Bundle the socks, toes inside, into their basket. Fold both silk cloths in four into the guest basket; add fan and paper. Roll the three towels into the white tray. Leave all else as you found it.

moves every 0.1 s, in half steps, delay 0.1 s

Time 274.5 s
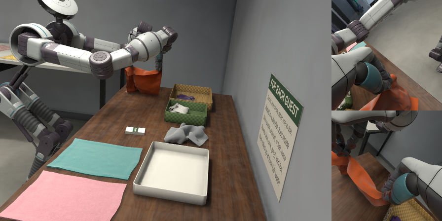C521 R502607732500600500484500599000t521549654i530564655m506561655e427593645 L455608739500600500545500589000t520450653i530440654m505440654e437608851

R497518472 L495520474e505504486
R497518472 L495520474
R495518474 L495518474
R495520474 L495520474
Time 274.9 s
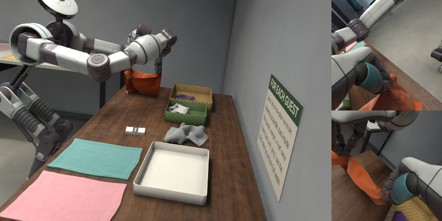C521 R501611726500600500484500599000t521549654i530564655m506561655e424596641 L454612734500600500545500589000t520450653i530440654m505440654e438609847

R497520472 L497520472
R497520472 L497520472
R495520474 L497520472
R497520472 L496520475
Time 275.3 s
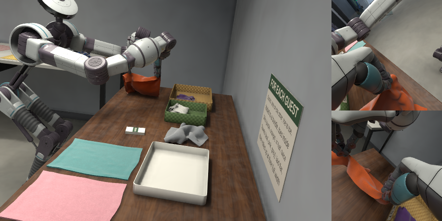C521 R500615721500600500484500599000t521549654i530564655m506561655e422599637 L453616728500600500545500589000t520450653i530440654m505440654e439612844

R497520472 L495520474
R495520474 L495520474
R495520474 L497520472
R497522472 L497520472
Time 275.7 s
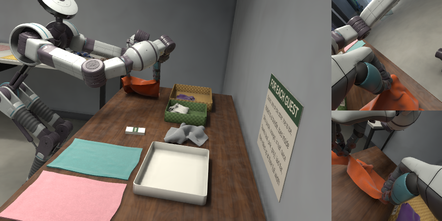C521 R499619715500600500484500599000t521549654i530564655m506561655e419601633 L452620723500600500545500589000t520450653i530440654m505440654e440614840

R498522474e487506480 L497520472
R496520475 L495520474
R497518472 L495520474e505504484
R497520472 L495520474
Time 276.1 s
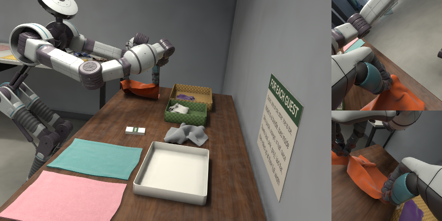C521 R498624710500600500484500599000t521549654i530564655m506561655e417603629 L452624717500600500545500589000t520450653i530440654m505440654e441616836

R497520472 L497520472
R495520474 L497522472
R497520472 L497520472
R497520472 L495520474
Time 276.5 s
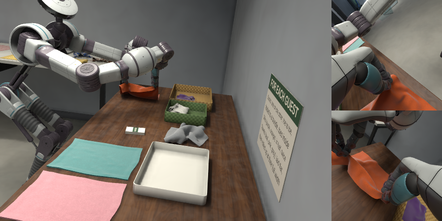C521 R498627705500600500484500599000t521549654i530564655m506561655e415605627 L451628712500600500545500589000t520450653i530440654m505440654e442617833

R495520474 L495518474
R495520474 L495520474
R495520474 L497520472
R497520472 L497520472
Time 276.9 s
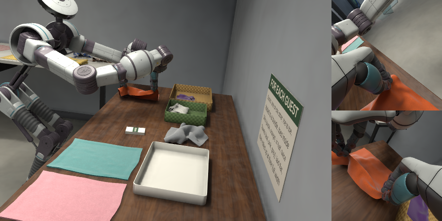C521 R497632699500600500484500599000t521549654i530564655m506561655e411608623 L450632706500600500545500589000t520450653i530440654m505440654e442620828

R497520472 L497520472
R497520472 L495520474
R495520474e487502483 L495520474
R495518474 L496518475
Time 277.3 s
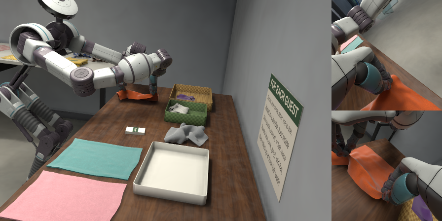C521 R496635694500600500484500599000t521549654i530564655m506561655e409609621 L449636701500600500545500589000t520450653i530440654m505440654e443622824

R497510482 L498512484
hold
hold
hold
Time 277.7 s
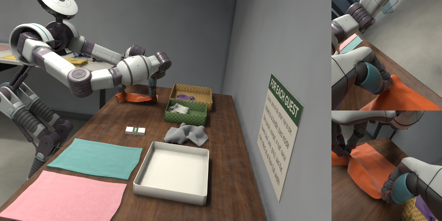C521 R495638690500600500484500599000t521549654i530564655m506561655e407610618 L449638698500600500545500589000t520450653i530440654m505440654e443623822

hold
hold
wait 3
R500504500 L500504500
R501508502 L500508500
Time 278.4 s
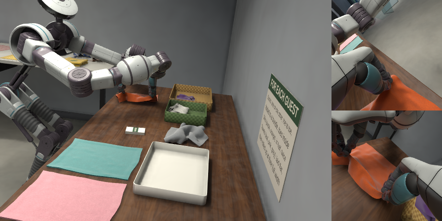C521 R495638690500600500484500599000t521549654i530564655m506561655e407610618 L448638698500600499545501589000t520450653i530440654m505440654e443623822

R500512503 L500510500
R500510503 L501508502
R500510500 L500510503
R501508502 L500510503
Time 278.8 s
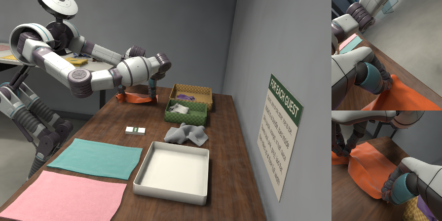C521 R495640691500600500484500599000t521549654i530564655m506561655e407611619 L449640698500600499545501589000t520450653i530440654m505440654e442624822

R501510504 L501510504e498498507
R500510507 L502510506
R500512507 L502512509
R502512509 L500512510
